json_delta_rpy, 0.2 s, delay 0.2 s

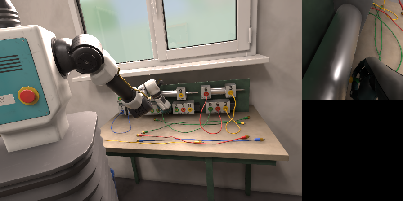R 501 -528 41, 49 10 -86, -60 -69 -42, 0, tips 11 37 105, 18 58 108, 7 45 63, -10 44 55, -22 42 50. Base. Camera -577 -251 478, 94 -18 -29, -23 -96 -14

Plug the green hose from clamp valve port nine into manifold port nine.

{"arm": {"position": {"x": -2.0, "y": 0.4, "z": -0.5}, "rotation": {"roll": -0.4, "pitch": -0.8, "yaw": 1.9}}, "base": {"forward": 0.3, "left": -0.2, "turn_left": 0.0}}
